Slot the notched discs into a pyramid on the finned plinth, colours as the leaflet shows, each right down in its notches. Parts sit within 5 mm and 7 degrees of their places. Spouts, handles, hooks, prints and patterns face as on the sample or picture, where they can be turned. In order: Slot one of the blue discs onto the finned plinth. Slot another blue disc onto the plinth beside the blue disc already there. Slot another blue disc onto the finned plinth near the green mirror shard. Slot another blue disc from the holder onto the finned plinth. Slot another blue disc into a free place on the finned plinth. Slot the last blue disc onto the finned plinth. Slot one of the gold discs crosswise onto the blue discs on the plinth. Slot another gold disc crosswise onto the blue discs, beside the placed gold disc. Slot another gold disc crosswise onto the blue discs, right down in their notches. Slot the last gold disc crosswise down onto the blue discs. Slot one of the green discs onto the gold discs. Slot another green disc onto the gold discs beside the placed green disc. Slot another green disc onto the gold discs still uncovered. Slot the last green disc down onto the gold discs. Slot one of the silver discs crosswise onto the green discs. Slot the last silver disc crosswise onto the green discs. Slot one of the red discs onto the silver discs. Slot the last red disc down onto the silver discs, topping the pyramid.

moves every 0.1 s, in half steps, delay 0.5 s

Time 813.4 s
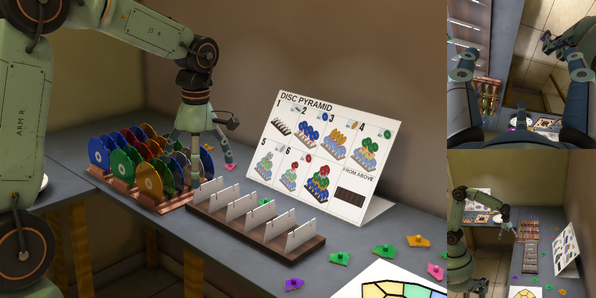C523 R484615498499600500413499451142t500418647i571541647m429541647e424521444

hold
B502498500
B507494500
B513489500
B520483500
B526478500
B530473500
B534469500
B538467500
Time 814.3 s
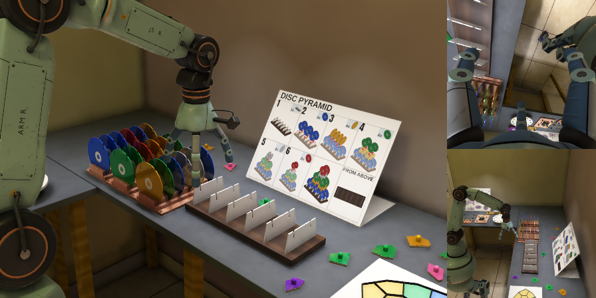C523 R485614501499600501413499451142t500418647i571541647m429541647e425521448

B540466500
B540465500
B540464500
B539466500
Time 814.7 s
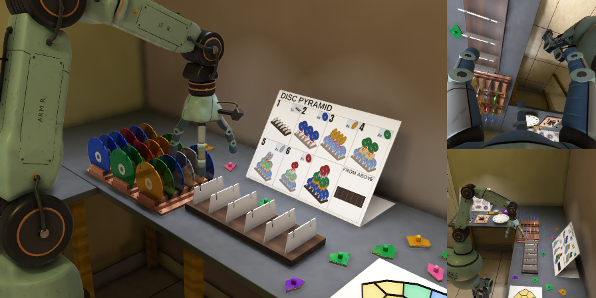C523 R489614521499600500413499451142t500418647i571541647m429541647e428521464

B537468500
B533471500
B529474500
B524479500
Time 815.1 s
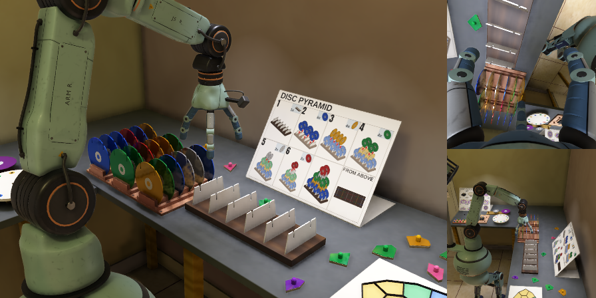C523 R493615541499600500413499451142t500418647i571541647m429541647e433521487

B519484500
B512490500
hold
hold
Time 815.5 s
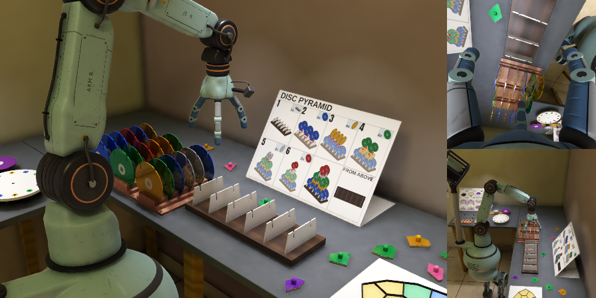C523 R498615563499600500413499451142t500418647i571541647m429541647e437521507

hold
hold
hold
hold
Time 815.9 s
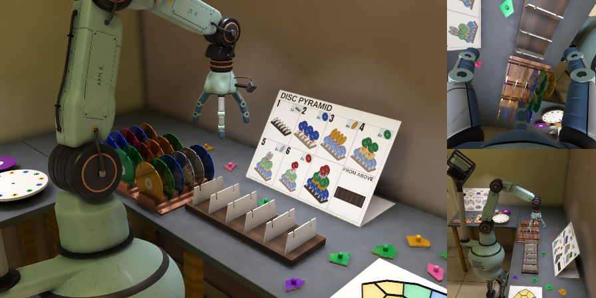C523 R499615568499600500413499451142t500418647i571541647m429541647e438521514

hold
R492502501500506500500t500503500i497498500m503498500
R484502503500512500500t500512500i490494500m510494500
R480502506500524500500i490494500m510494500
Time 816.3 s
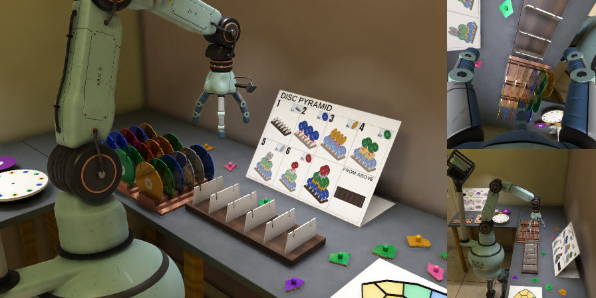C523 R499615568499600500413499451142t500418647i571541647m429541647e438521514

R480504504500534500500t500510499i491495499m509495499
R480506504500538500500t500507499i491495499m509495499
R482504503500538500500t500506500i490495500m510495500
R482504505500538500500t500506500i489494500m511494500
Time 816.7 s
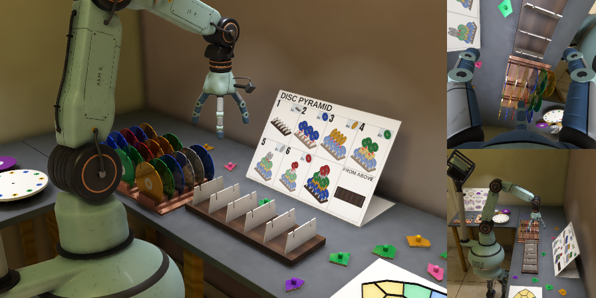C523 R497615568499600500411499455139t500422647i567538647m433538647e437521514

R482504505500540500500t500506500i489494500m511494500
R482504503500538500500t500507500i490494500m510494500
R482504503500538500500t500508500i490494500m510494500
R484504503500540500500t500508500i490494500m510494500
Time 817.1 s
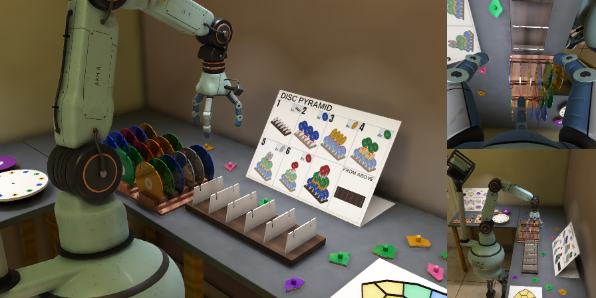C523 R492616569499600500401499484109t500435646i553531647m447531647e435521513

R484504503500538500500t500509500i490494500m510494500
R482504505500538500500t500509500i490494500m510494500
R482506505500538500500t500511500i490494500m510494500
R482506503500538500500t500512500i490494500m510494500
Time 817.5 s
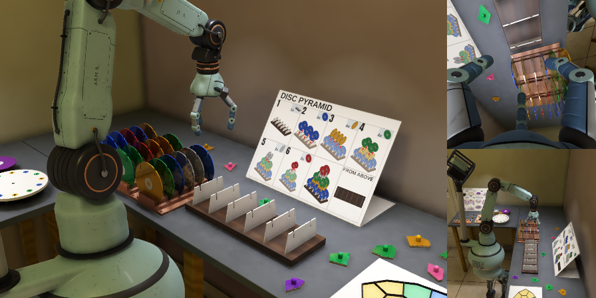C523 R489617570500600500400500510088t500443646i542525647m458525647e433520512

R482504503500540500500t500512500i490494500m510494500
R482504503500538500500t500512500i490494500m510494500
R482504503500538500500t500512500i490494500m510494500
R482506505500538500500t500512500i495497500m505497500
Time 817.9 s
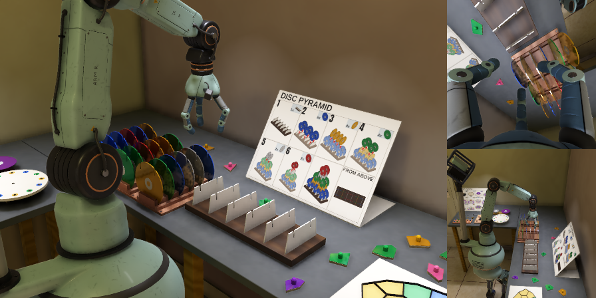C523 R485618571500600500408500539062t500454646i531518647m469518647e432520512

R484506505500540500500t500512500i496498500m504498500
R484506503500540502500t500502500i496498499m504498499
R482506503500538502500t500507497i487492494m513493494
R482506503500538500500t500503499i497498498m503498498
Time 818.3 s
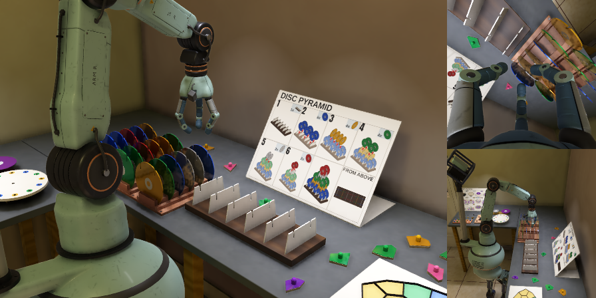C523 R481619572500600499423500564035t500469647i520511647m480511647e431520511

R482506503500538500500t500511496i490494494m510494494
R484506503500538500500t500501502i506504503m494503503
R484506505500540500500t500500501i500500501m500500501
R484506505500540500500t500505498i493496497m507496497
